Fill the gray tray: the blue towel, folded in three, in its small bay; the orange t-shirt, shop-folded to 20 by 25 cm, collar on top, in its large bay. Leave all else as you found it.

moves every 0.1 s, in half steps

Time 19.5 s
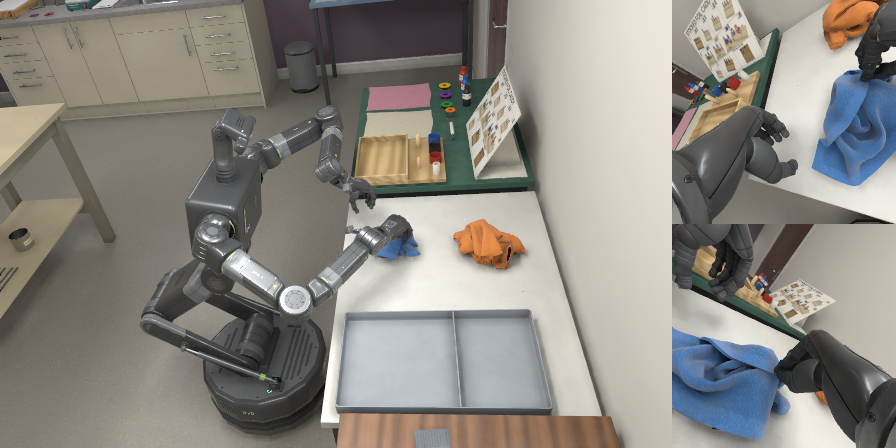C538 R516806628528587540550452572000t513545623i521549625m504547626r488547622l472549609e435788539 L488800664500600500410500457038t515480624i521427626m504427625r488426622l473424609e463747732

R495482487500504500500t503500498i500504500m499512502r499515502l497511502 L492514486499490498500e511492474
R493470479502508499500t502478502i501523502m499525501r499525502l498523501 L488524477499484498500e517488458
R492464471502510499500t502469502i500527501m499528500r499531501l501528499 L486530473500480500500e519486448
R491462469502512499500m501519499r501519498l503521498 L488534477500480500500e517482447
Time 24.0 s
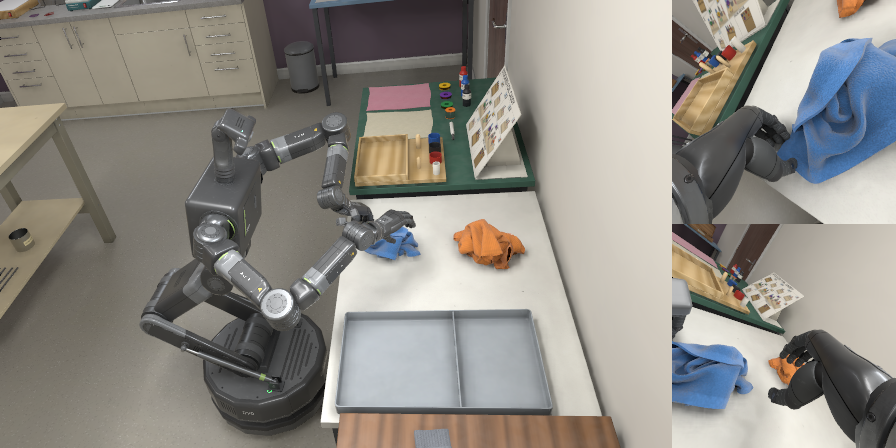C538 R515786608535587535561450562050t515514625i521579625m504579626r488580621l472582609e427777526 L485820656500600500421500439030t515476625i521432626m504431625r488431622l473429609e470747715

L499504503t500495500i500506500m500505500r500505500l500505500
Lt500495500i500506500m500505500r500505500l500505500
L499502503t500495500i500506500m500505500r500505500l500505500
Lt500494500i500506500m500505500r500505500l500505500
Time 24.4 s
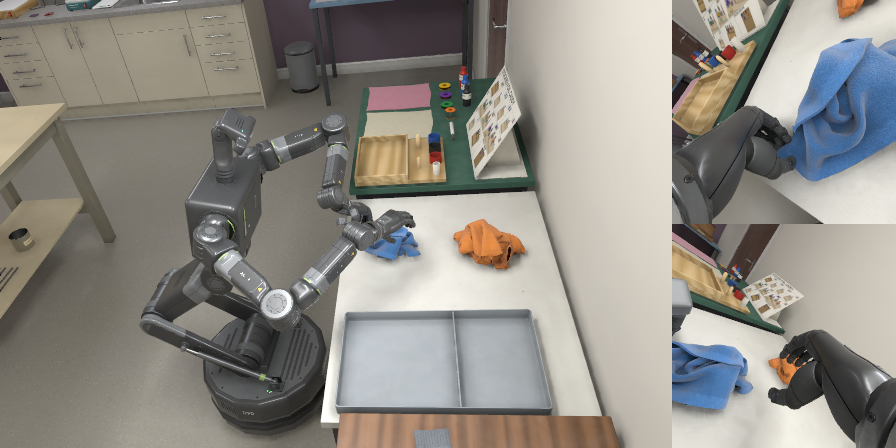C538 R515786608535587535561450562050t515514625i521579625m504579626r488580621l472582609e427777526 L485820656500600500421500439020t515473625i521439626m504437625r488437622l472435609e470747715

Lt500494500i500506500m500505500r500505500l500505500
Lt501494500i500507500m500505500r500505500l500505500
Lt501494500i500507500m500505500r500505500l500505500
Lt501494499i500507499m500505500r500505500l500505500
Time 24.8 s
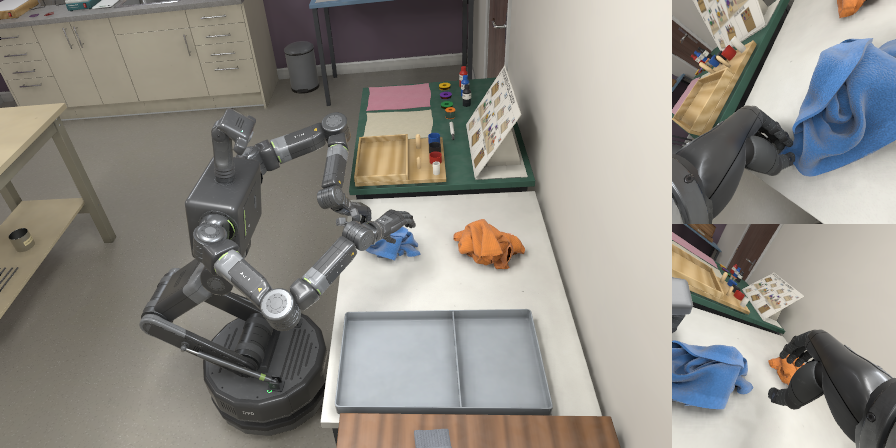C538 R515786608535587535561450562050t515514625i521579625m504579626r488580621l472582609e427777526 L485820656500600500421500439007t515467625i521446626m504443625r488443622l472441609e470747715

Lt500493499i500508498m500505500r500505500l500505500
Lt500494500m500505500r500505500l500505500
Lt500494500m500505500r500506500l500505500
Lt500499499m500506499r500506500l500505500
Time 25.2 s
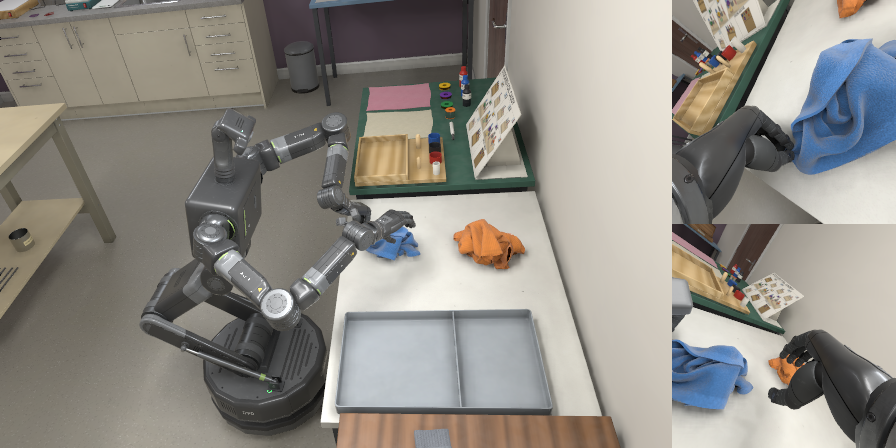C538 R515786608535587535561450562050t515514625i521579625m504579626r488580621l472582609e427777526 L485819656500600500421500439000t515464625i521451625m504446626r488449622l472447609e470747715

Lm500507499l501504500
Lt501484495i499505498m500505497
Lt503470489i499511495m501507496
Lt505460481i498517492m501509494
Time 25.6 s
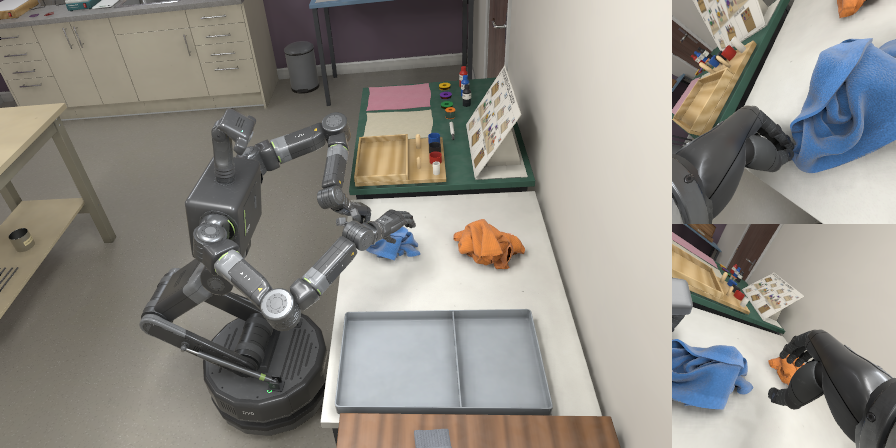C538 R515786608535587535561450562050t515514625i521579625m504579626r488580621l472582609e427777526 L485820656500600500421500439000t516460624i522454624m504447626r488453622l473451609e470747715

hold
Li497515492
Li497516492m502513494
Lt505466482
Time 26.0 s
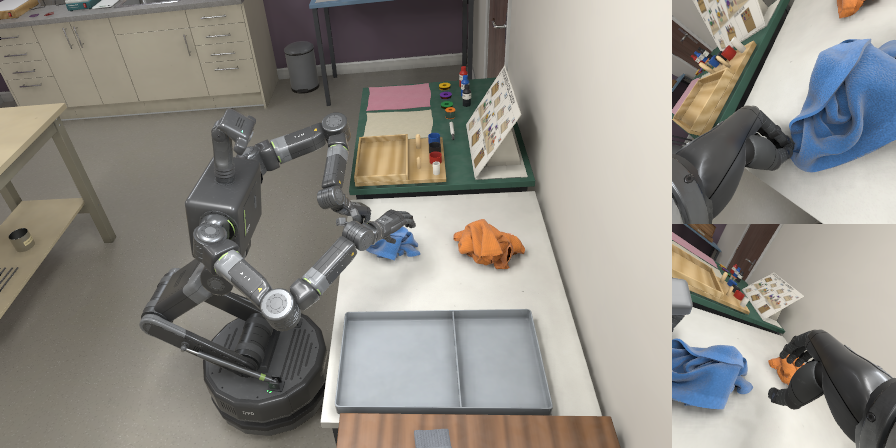C538 R515786608535587535561450562050t515514625i521579625m504579626r488580621l472582609e427777526 L485820656500600500421500439000t515459624i522452625m505447626r488453622l473451609e470747715

hold
hold
Lt504465482i497518491m499514493
hold
Li497518491
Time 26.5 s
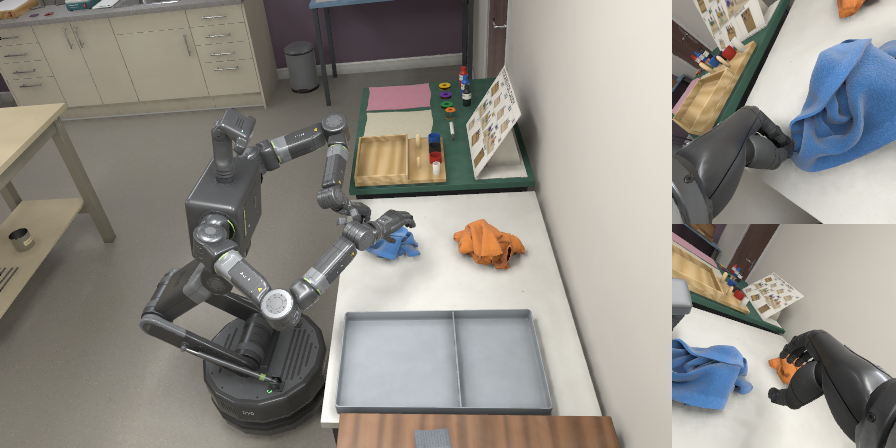C538 R515786608535587535561450562050t515514625i521579625m504579626r488580621l472582609e427777526 L485820656500600500421500439000t515458624i521452625m503446627r488453622l473451609e470747715

hold
Lt505465481
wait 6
L499496503
L499492503
L500484504
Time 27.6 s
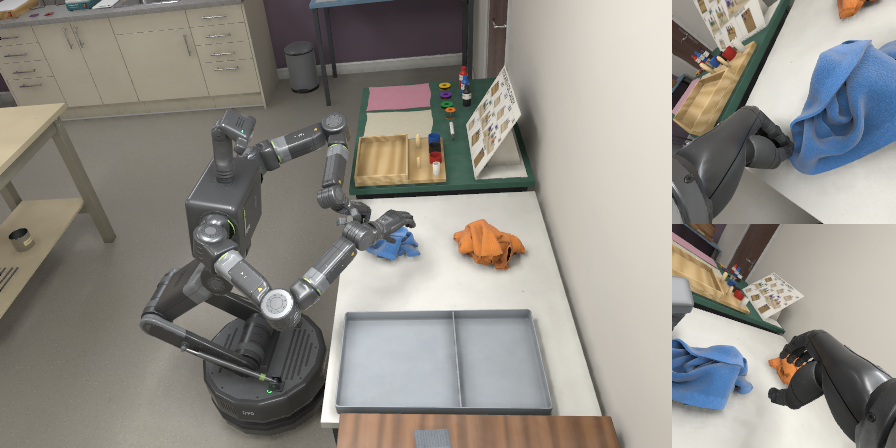C538 R515786608535587535561450562050t515514625i521579625m504579626r488580621l472582609e427777526 L485819656500600500421500439000t514458624i521452625m502446627r488453622l473451609e470747715

L500478504
L500472504
L499472503
L501472502
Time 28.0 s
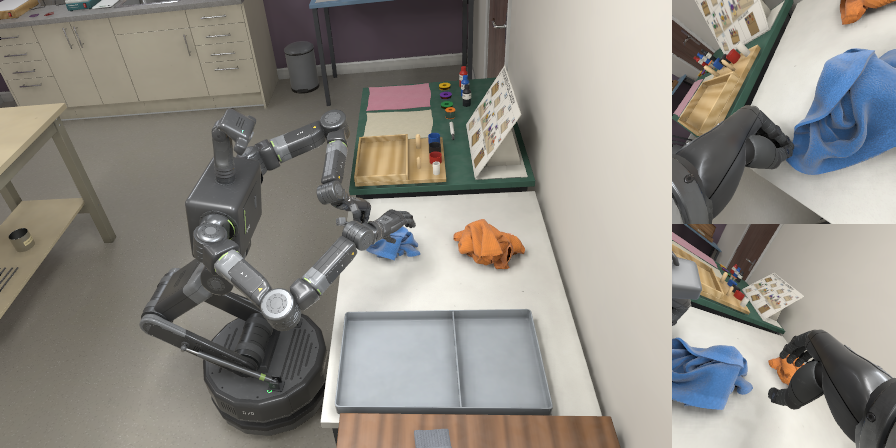C538 R515786608535587535561450562050t515514625i521579625m504579626r488580621l472582609e427777526 L485815657500600500421500439000t514458624i521452625m502446627r488453622l473451609e469744716

L501472502
L502472504
L500474504
L500478504e494478501
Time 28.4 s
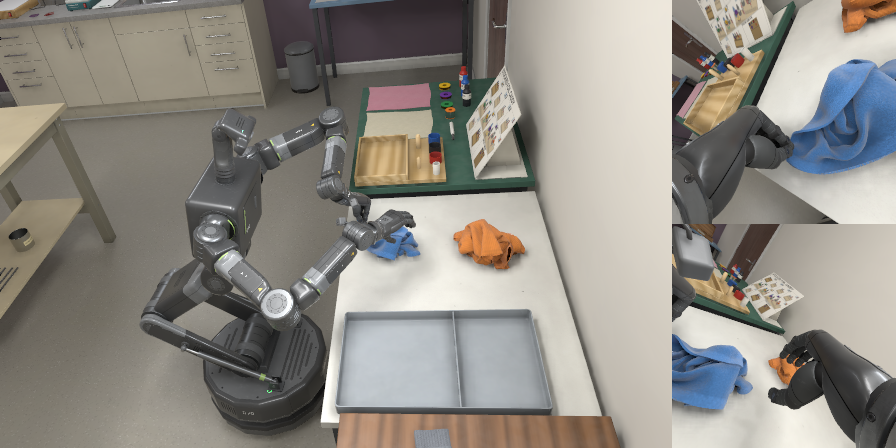C538 R515786608535587535561450562050t515514625i521579625m504579626r488580621l472582609e427777526 L486810657500600500421500439000t514458624i521452625m502446627r488453622l473451609e468742718

L499482503e494474501
Le497484497
hold
hold
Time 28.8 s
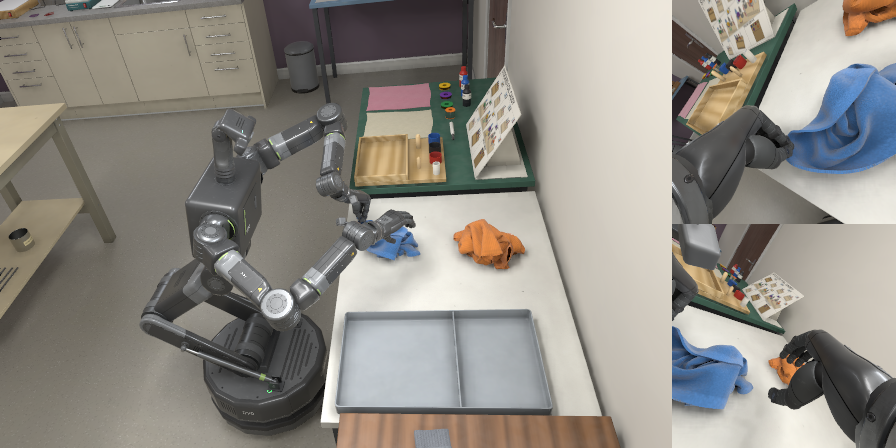C538 R515786608535587535561450562050t515514625i521579625m504579626r488580621l472582609e427777526 L486808658500600500421500439000t514458624i521452625m502446627r488453622l473451609e467739718

hold
hold
R493496494 L502484499501502497500
R487494486503500497500 L507470497503506497500
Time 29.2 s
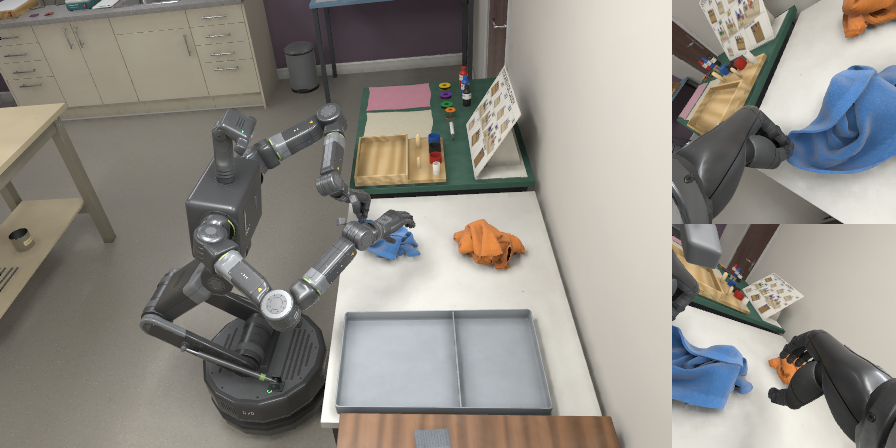C538 R514785607535587535561450562050t515514625i521579625m504579626r488580621l472582609e427777526 L486806657501600500421501439000t514458624i521452625m502446627r488453622l473451609e467738718

R482490477505500496500 L515450494504512494500
R477488471507500495500 L518438492503516492500
R476486469504500494500 L521428493504518490500e484462509
R475488472504500494500 L521428493505518491500e483458505
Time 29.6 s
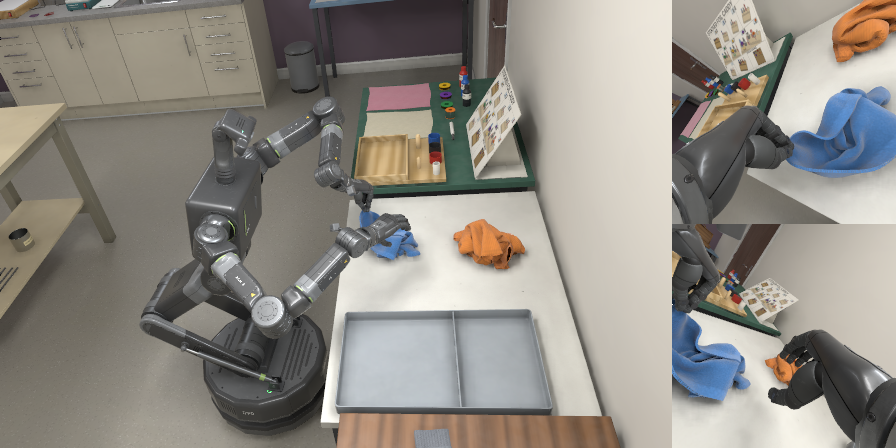C538 R510783601539584538559446560050t515514625i521579625m504579626r488580621l472582609e422778521 L491794656506600503415507448000t514458624i521452625m502446627r488453622l473451609e465733719

R476488473506500493500 L520430491505518491500
R477490473507500495500 L519430490505518491500
R478490474507500495500 L519430490504518490500
R480490478507500495500 L519428490504518490500
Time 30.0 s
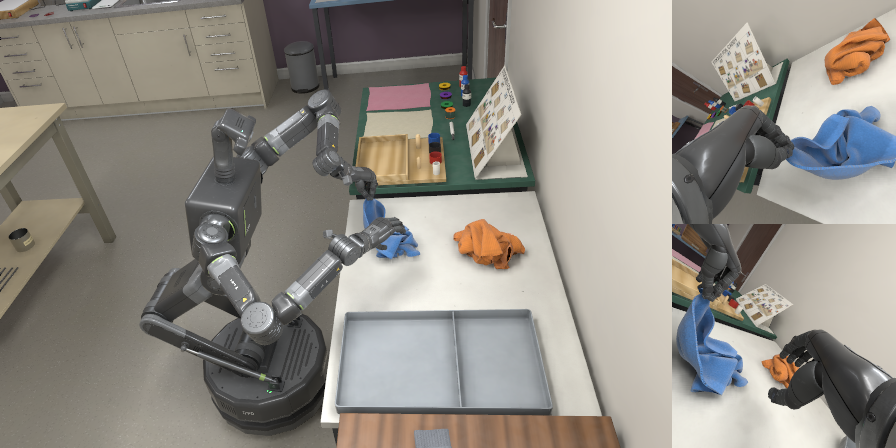C538 R506781596542581542557441557050t515514625i521579625m504579626r488580621l472582609e415779517 L495780654513599505410514460000t514458624i521452625m502446627r488453622l473451609e462726719

R481490480504500494500 L519430490503520488500
R481490482504500494500 L518430490503520488500
R482488484505500496500 L518430490502520484500e482474508
R483490486 L518430490501520482500e481474510
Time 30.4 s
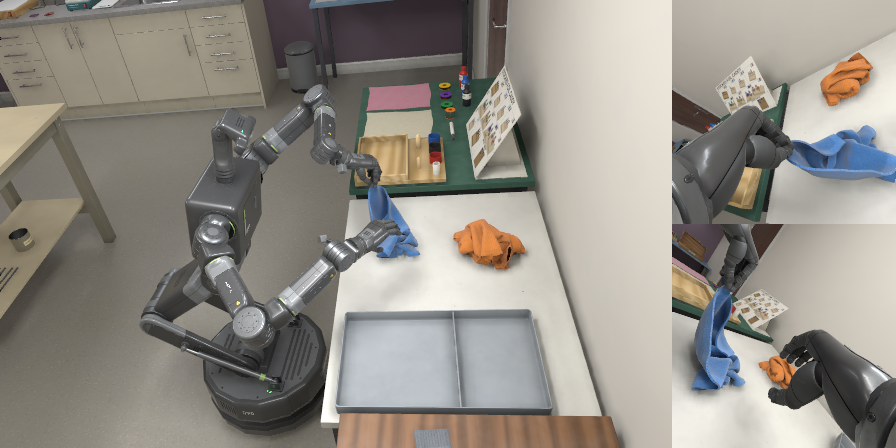C538 R503780592545578544555437555050t515514625i521579625m504579626r488580621l472582609e409780514 L500767652523597505407523473000t514457624i521452625m502446627r488453622l473451609e459721721

R483490486503500497500 L519432490501522482500e481478512
R483490486503500497500 L519432490501522482500
R484492487505498496500 L519432488501520482500
R484490487 L518430486500520480500
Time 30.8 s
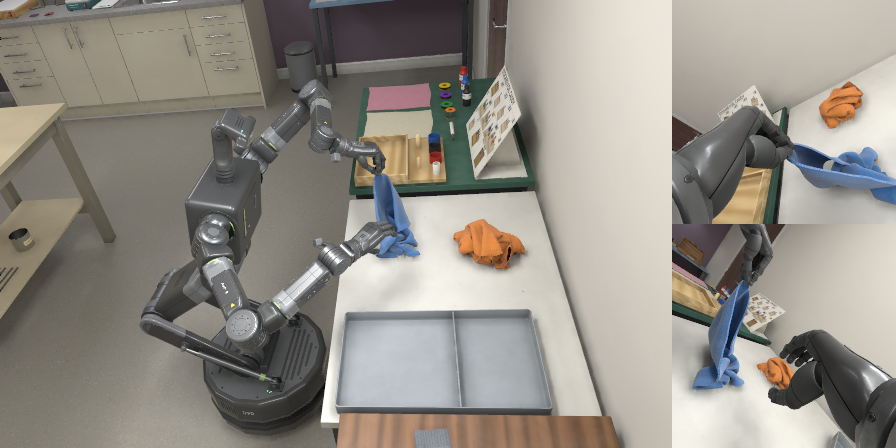C538 R501779590546576546553435554050t515514625i521579625m504579626r488580621l472582609e405780512 L504755649533594503407533485000t514457624i521452625m502446627r488453622l473451609e455717723

R484490487503500497500 L517430484500522480500
R485492489503500497500 L516432487501522482500e485488511
R485492491505500496500 L518432486501520482500
R486492493 L518432486500520480500
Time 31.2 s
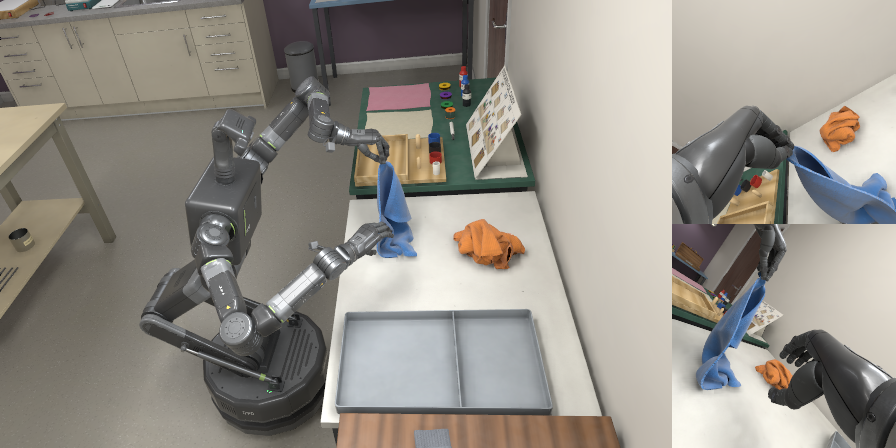C538 R498777587548573548551432552050t515514625i521579625m504579626r488580621l472582609e401780510 L508740645546589497411546500000t515457624i521452625m502446627r488453622l473451609e453715725

R488492492503500497500 L517432484500522480500
R489492494503500497500 L518434486501522482500
R490494498503500497500 L514444487502518484500
R493496499 L509458492501512487500e494494502
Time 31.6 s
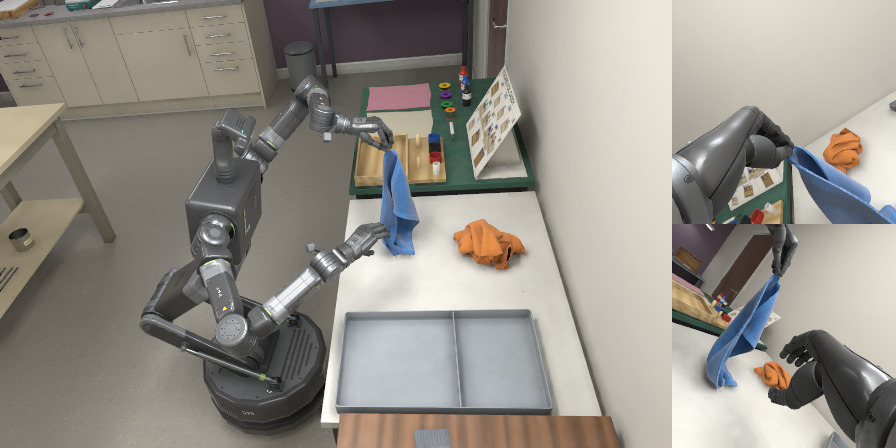C538 R496776586549571550550430551050t515514625i521579625m504579626r488580621l472582609e399780509 L512728642555583492418556512000t515457624i521451625m502446627r488453622l473451609e451715727

R496496500501500497500 L505478496i497519490
L500490500499502498500
hold
hold
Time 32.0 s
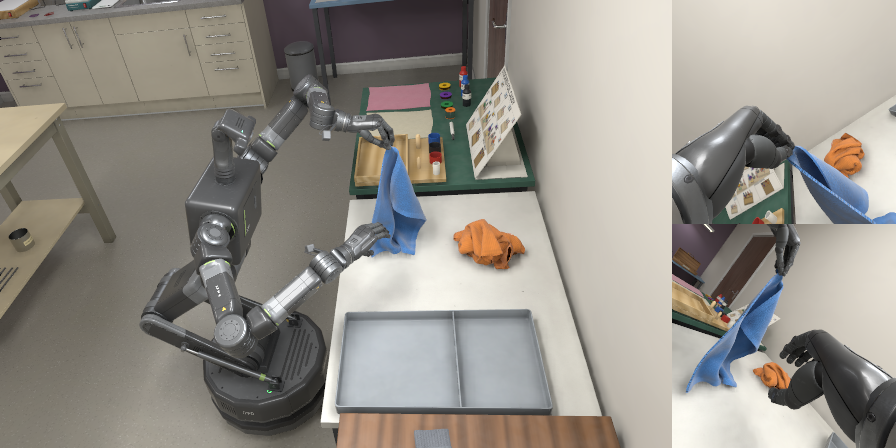C538 R496776585550571550549429550050t515514625i521579625m504579626r488580621l472582609e398781509 L513726641557582491419557514000t515457624i522452625m502446627r488453622l473451609e451714727

hold
hold
hold
L497498503
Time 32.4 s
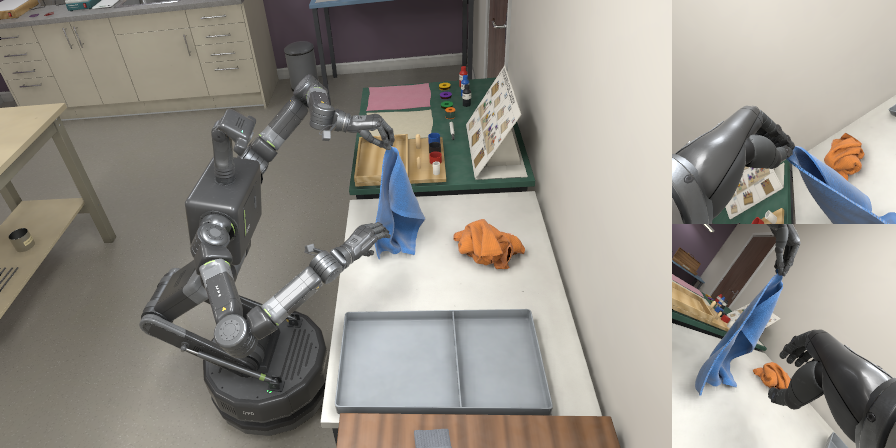C538 R496776585550571550549429550050t515514625i521579625m504579626r488580621l472582609e398781509 L513726641557582491419557514000t515457624i522452625m502446627r488453622l473451609e451714727

hold
hold
L499498503
hold
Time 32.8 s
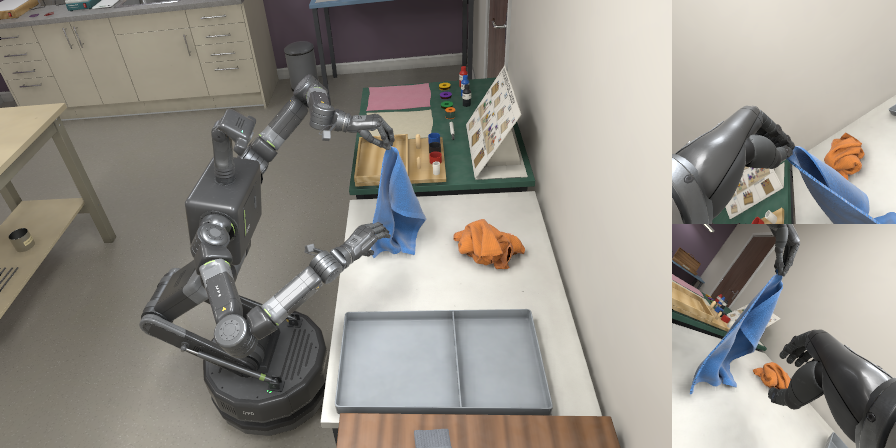C538 R496776585550571550549429550050t515514625i521579625m504579626r488580621l472582609e398781509 L513726642557582491419557513000t515457624i522452625m502446627r488453622l473451609e451714727

hold
hold
hold
hold
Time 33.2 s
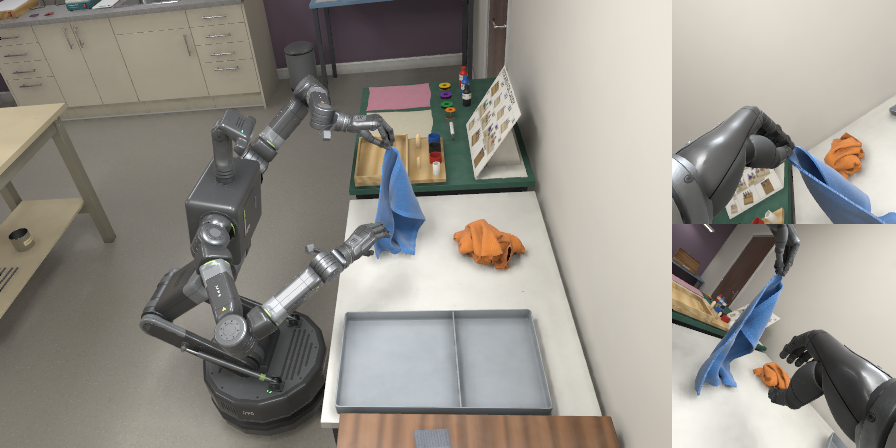C538 R496776585550571550549429550050t515514625i521579625m504579626r488580621l472582609e398781509 L513726642556582491419557513000t515457624i522452625m502446627r488453622l473451609e451714727

hold
hold
hold
hold
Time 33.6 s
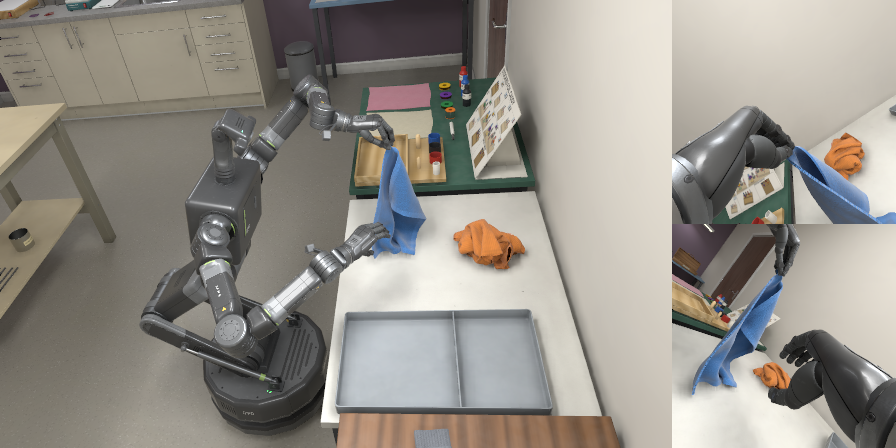C538 R496776585550571550549429550050t515514625i521579625m504579626r488580621l472582609e398781509 L513726642556582491419557513000t515457624i522452625m502446627r488453622l473451609e451714727

hold
hold
hold
hold
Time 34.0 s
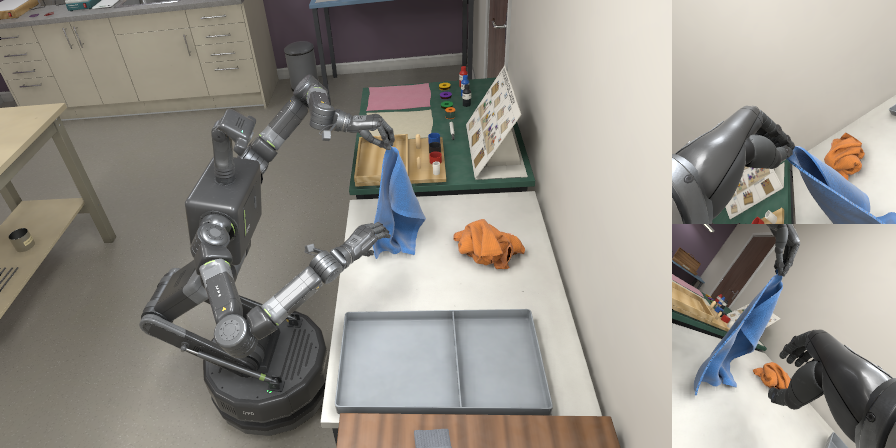C538 R496776585550571550549429550050t515514625i521579625m504579626r488580621l472582609e398781509 L513726642556582491419557513000t515457624i522452625m502446627r488453622l473451609e451714727

hold
hold
R499498503501500502500
R499498503504502505500 L497492503
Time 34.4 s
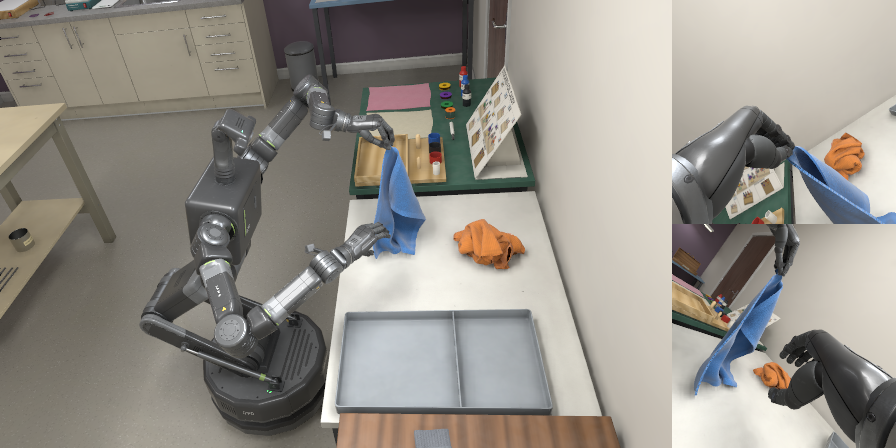C538 R496776585550571550550429550050t515514625i521579625m504579626r488580621l472582609e398781509 L513726642556582491419557513000t515457624i522452625m502446627r488453622l473451609e451714727

R500500504507502510500 L499484503499500498500
R503502507512504517500 L500476504498500496500
R504502509516506522500e509490501 L500470504499500494500
R504504509519506524500e509490501 L500468504499500494500
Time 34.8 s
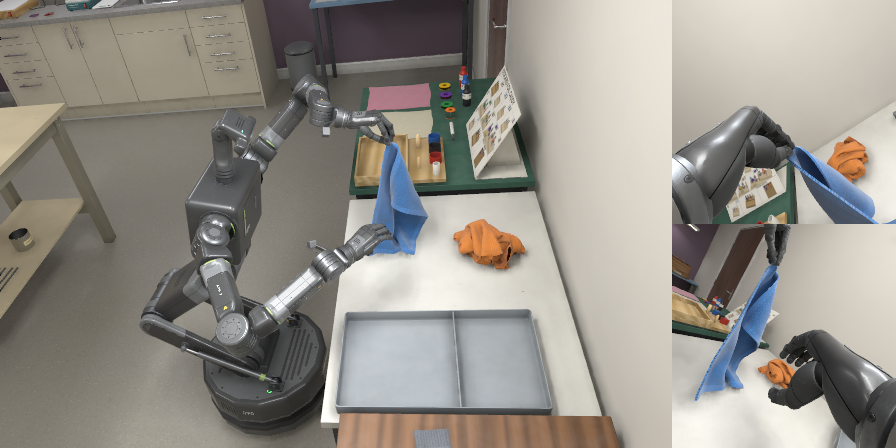C538 R496777587544572554558431544050t515514625i521579625m504579626r488580621l472582609e399780509 L513723642558581490420559513000t515457624i522452625m502446627r488453622l473451609e450713727

R504504509519506524500 L500466504
R506504508519506524500 L499466503498500496500
R506504508519506524500 L499466503498500494500
R504504509519506524500 L500466504499500494500
